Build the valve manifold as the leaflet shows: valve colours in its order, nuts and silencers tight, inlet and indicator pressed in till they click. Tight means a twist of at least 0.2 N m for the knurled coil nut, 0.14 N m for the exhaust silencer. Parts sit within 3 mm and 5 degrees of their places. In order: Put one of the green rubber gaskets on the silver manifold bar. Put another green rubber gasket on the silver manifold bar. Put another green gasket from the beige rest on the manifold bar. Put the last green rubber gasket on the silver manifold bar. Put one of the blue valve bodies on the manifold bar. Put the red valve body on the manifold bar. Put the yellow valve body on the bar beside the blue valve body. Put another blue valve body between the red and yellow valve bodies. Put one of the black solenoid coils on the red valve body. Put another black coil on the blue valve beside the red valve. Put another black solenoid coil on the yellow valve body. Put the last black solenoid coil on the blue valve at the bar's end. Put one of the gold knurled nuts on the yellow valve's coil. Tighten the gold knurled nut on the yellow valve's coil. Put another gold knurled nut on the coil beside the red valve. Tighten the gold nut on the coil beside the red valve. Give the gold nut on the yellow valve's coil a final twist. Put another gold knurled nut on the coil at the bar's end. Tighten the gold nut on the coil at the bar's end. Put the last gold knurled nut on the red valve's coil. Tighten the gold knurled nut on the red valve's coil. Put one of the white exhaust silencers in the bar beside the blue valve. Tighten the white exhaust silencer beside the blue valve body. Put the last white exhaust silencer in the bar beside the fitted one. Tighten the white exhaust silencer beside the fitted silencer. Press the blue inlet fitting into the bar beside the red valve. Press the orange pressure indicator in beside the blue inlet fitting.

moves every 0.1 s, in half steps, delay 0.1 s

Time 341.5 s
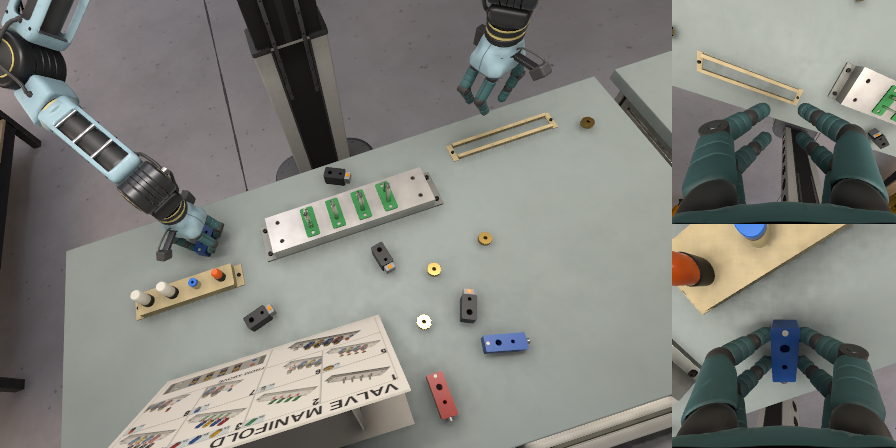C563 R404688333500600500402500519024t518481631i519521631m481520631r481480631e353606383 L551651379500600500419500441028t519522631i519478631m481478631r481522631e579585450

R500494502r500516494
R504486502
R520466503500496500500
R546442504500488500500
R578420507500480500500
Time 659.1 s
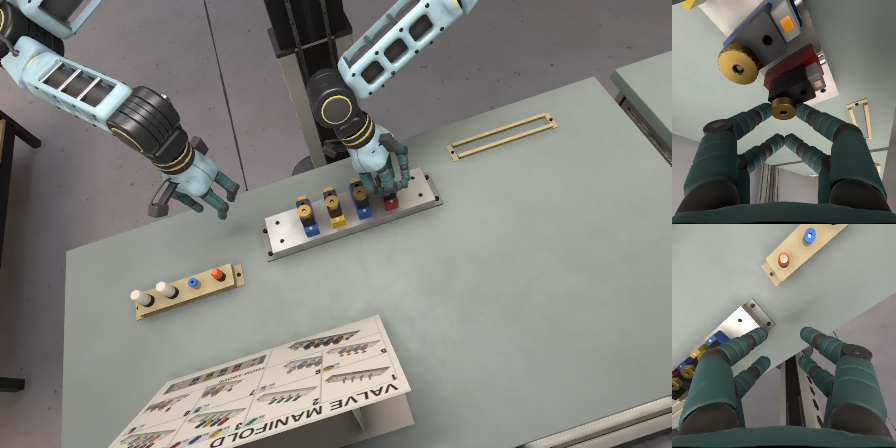C563 R425651334500600500407500536033t518476631i519525631m481525631r481476631e364593380 L507664345540590483540500592020t519518631i519482631m481494627r481508627e544578388

L500500502
hold
hold
L502498504500498500500t500493498i500512496
L502498504500488500500t500498499i500504499m500501500r500499500
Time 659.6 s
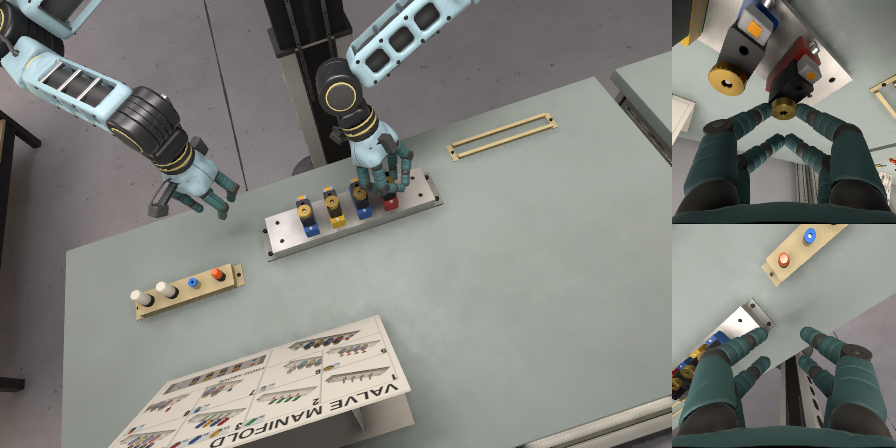C563 R425651334500600500407500536033t518476631i519525631m481525631r481476631e364593380 L507664344536590475558500581020t518518631i519482631m481494627r481508627e547576388

L504496506500452500500t500501500i500499500m500499500r500501500
L504496510500412500500t500503500i500497500m500497500r500503500
L505496514500380502500t500505500i500495500m500495500r500505500
L501498516500366500500t500508500i500492499m500486502r500513502
L499498518498362500500t500506500i500495499m500485503r500513503
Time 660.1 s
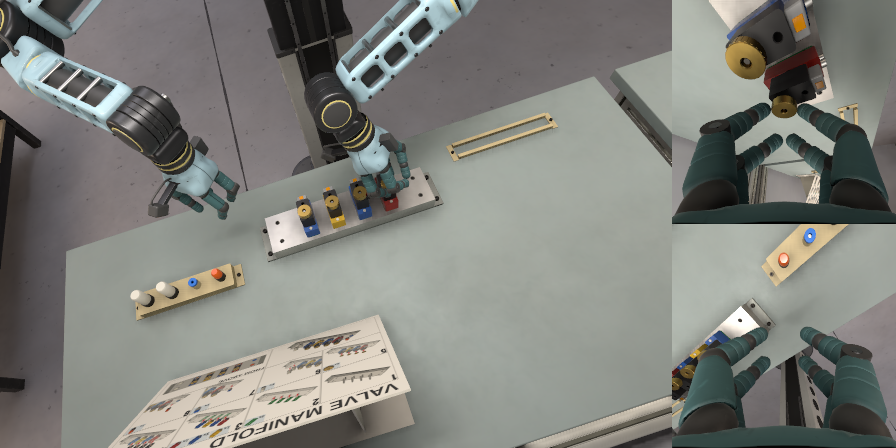C563 R425651334500600500407500536033t518476631i519525631m481525631r481476631e364593380 L507663346543590496510500599029t518522631i519477631m481490627r481511627e542580387

L499500518498360500500t500502500i500498500m500488503r500511503
L497500516498360500500m500492502r500507502
L495500514500360500500
L490500510500362500500m500497501
L490500510500362500500r500502500
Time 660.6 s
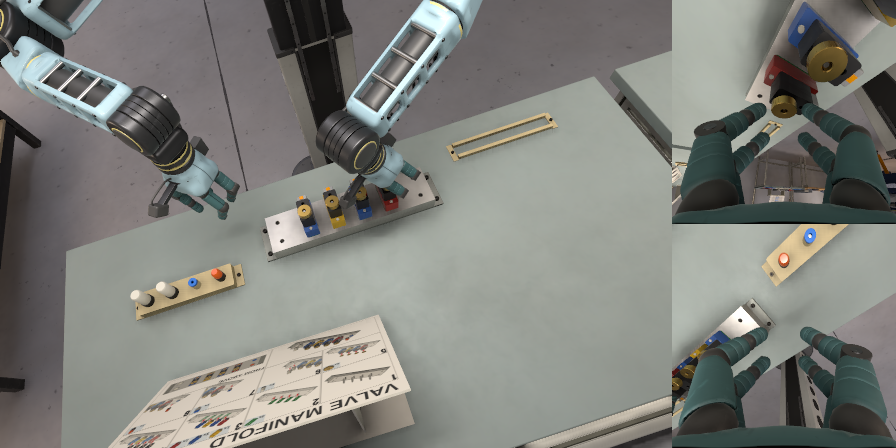C563 R425651334500600500407500536033t518476631i519525631m481525631r481476631e364593380 L506663350526590535420500559036t518526631i519474631m481475630r481525631e536588388

L488498507498362500500
L490498504498360500500e571508517
L490498500500360500500e581504522
L490498498500360502500
L492498494500360502500
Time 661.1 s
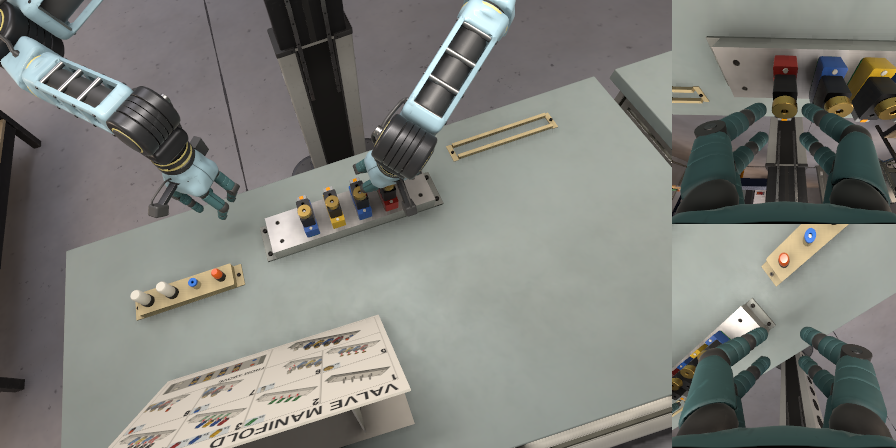C563 R425651334500600500407500536033t518476631i519525631m481525631r481476631e363593380 L502663350484590540408501462036t518526631i519474631m481474631r481526631e547591390

L492498494498360502500
L494498492498360502500
L496498492498360502500
L500498490498362502500
L502496490498362504500
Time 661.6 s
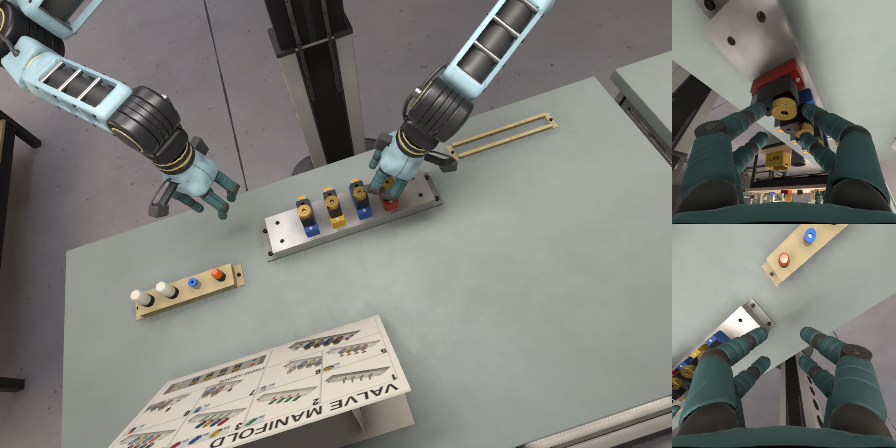C563 R425651334500600500407500536033t518476631i519525631m481525631r481476631e363594380 L500663347460591510476500403036t518526631i519474631m481474631r481526631e567590400

L504496492498360504500
L504498494498360504500
L506500494498360502500
L508500494498360502500e483514489
L510500496498360502500e467530479
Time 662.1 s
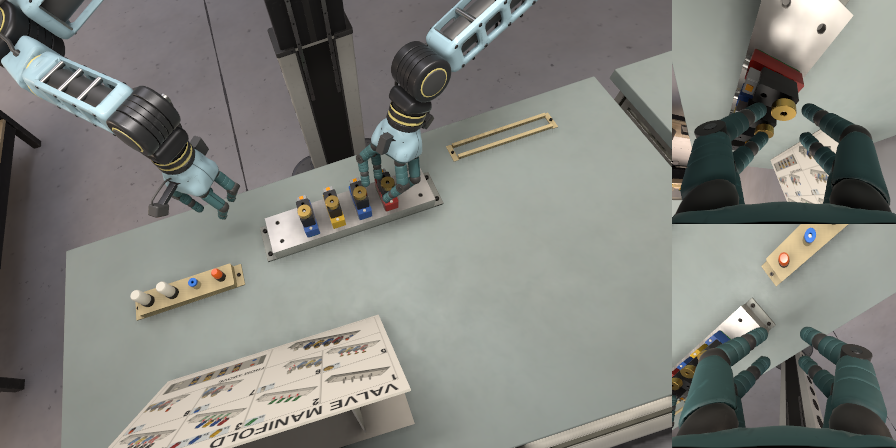C563 R425651334500600500407500536033t518476631i519525631m481525631r481476631e363594380 L501664344474591467577499436036t518526631i519474631m481474631r481526631e574586404

L512500497498366502500e457544478
L508498500498404500500e463542484
L506498502498448500500e478526491
hold
hold
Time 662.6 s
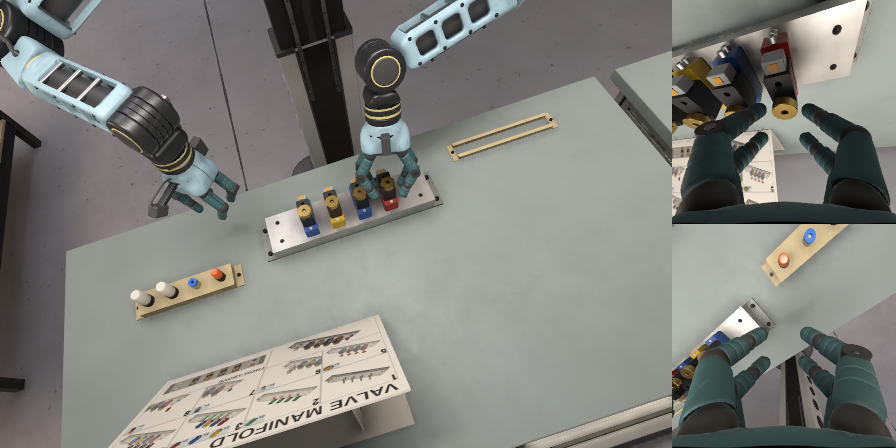C563 R425651334500600500407500536033t518476631i519525631m481525631r481476631e364593380 L503663343501590457600500504036t518526631i519474631m481474631r481526631e568593401

hold
L502500502t500494500i500506500m500506500r500495500
Lt500488500i500512500m500512500r500489500
L500500502500510500500t500488500i500512500m500512500r500489500
L500498502500524500500t500499500i500502500m500502500r500497500
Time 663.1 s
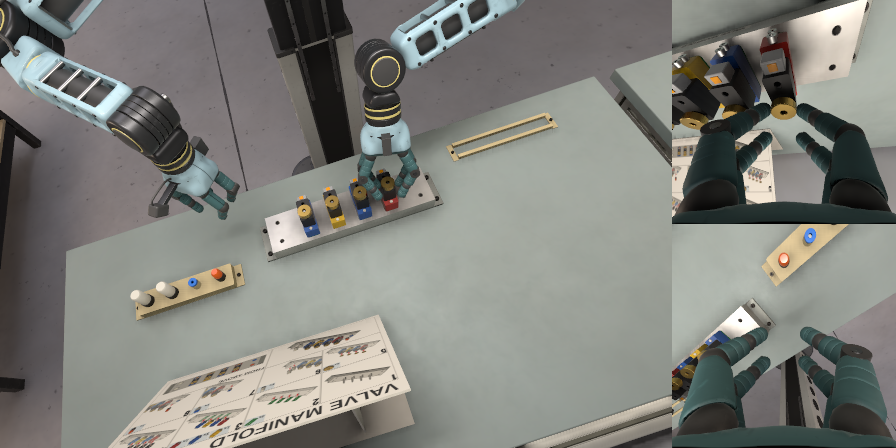C563 R425651334500600500407500536033t518476631i519525631m481525631r481476631e364593380 L504664343502590456600500504022t518519631i519480632m481481631r481520631e568593401

L496498504500554500500t500497498i500506497m500503498r500497498
L494500504500582500500t500494497i500512495m500507496r500493497
L492500506500610500500t500491497i500515494m500511495r500490496e531468517
L490498508500628500500t500492497e525460511
L492498510500636500500t500490497i500516495m500507498r500493498
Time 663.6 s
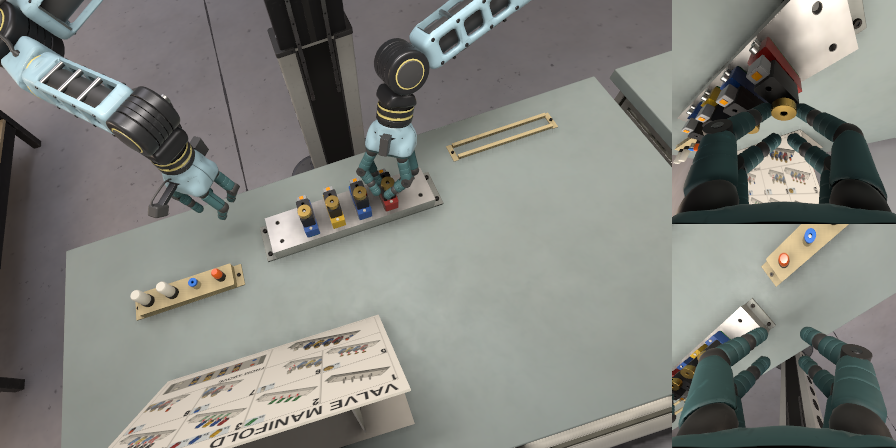C563 R425651334500600500407500536033t518476631i519525631m481525631r481476631e363593380 L502664343481590462589500454020t519518631i519482631m481491627r481510628e572590404

L495498512500640500500i500515495r500496499
L497498514500640502500m500502500
L499498516500640502500
L501500516500640502500
L503500518500642502500
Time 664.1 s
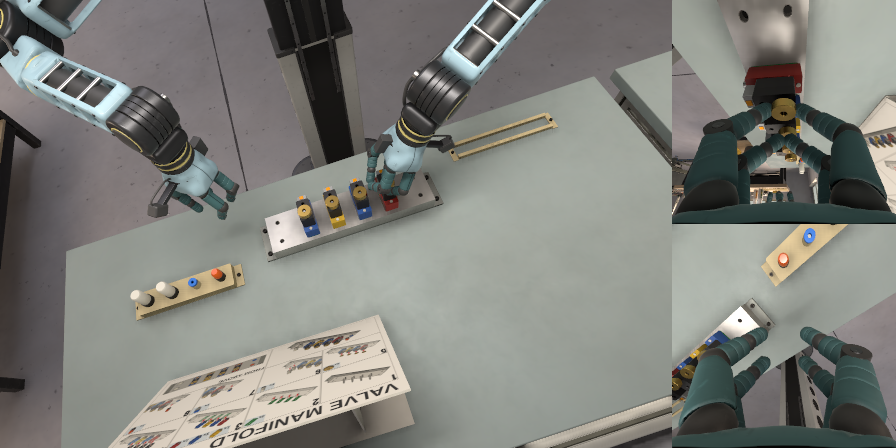C563 R425651334500600500407500536033t518476631i519525631m481525631r481476631e363593380 L500664346458591497508500400020t518518631i519481631m481494627r481507627e572588403

L505500516500642502500
L507500516502642500500
L511500514502640500500
L513498513500640500500
L515498511500640500500
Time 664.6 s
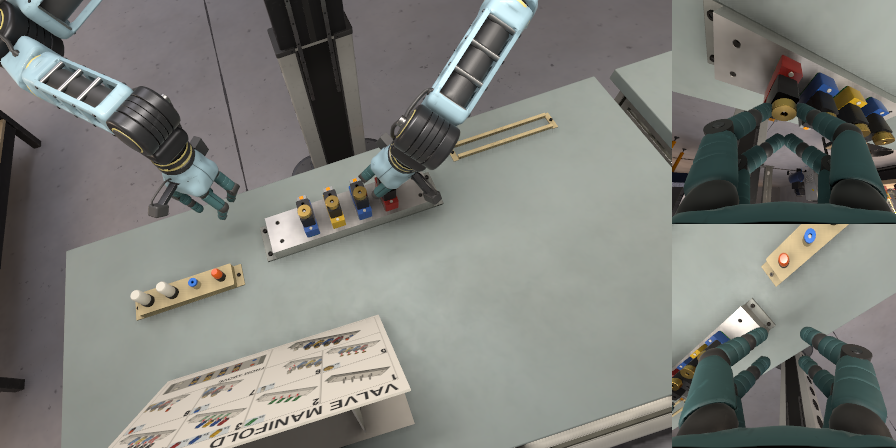C563 R425651334500600500407500536033t518476631i519525631m481525631r481476631e364593380 L501664350475590536418500443020t518518631i519482631m481494627r481507627e556591394

L514498507500640498500
L514500505500640498500
L514498501500640498500
L514498499500640498500
L514498495500640498500
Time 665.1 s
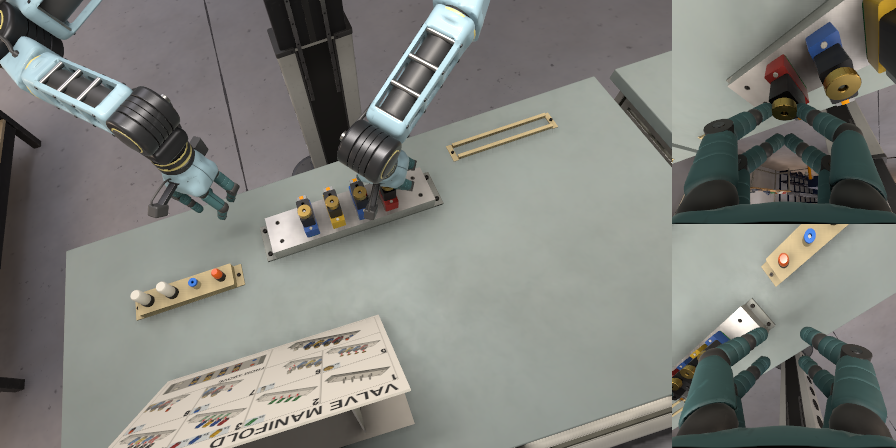C563 R425651334500600500407500536033t518476631i519525631m481525631r481476631e364593380 L505664350514590541405500532020t519518631i519482631m481494627r481507627e538590388

L512500493500640498500
L510500492500640500500
L508500490502640500500
L506500490502640498500
L502500490502640498500
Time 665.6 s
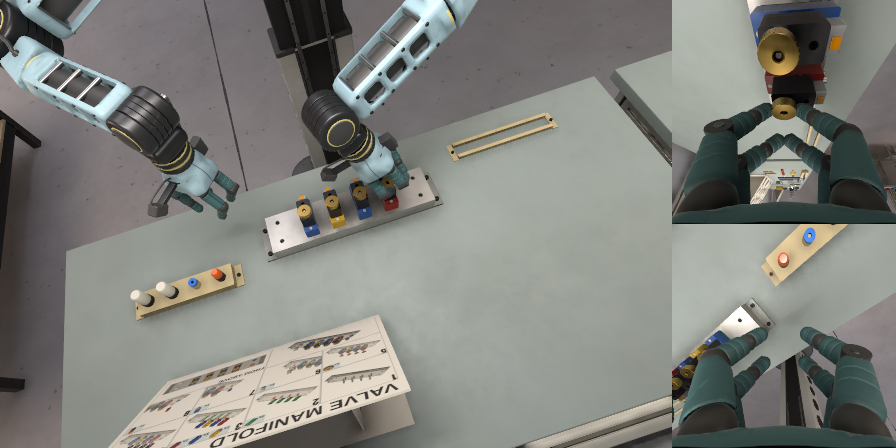C563 R425651334500600500407500536033t518476631i519525631m481525631r481476631e364593380 L507664347543590504490500599020t519518631i519482631m481494627r481507627e539584387

L500500490500632498500
L500500494500592500500
L500500498500548500500
hold
hold
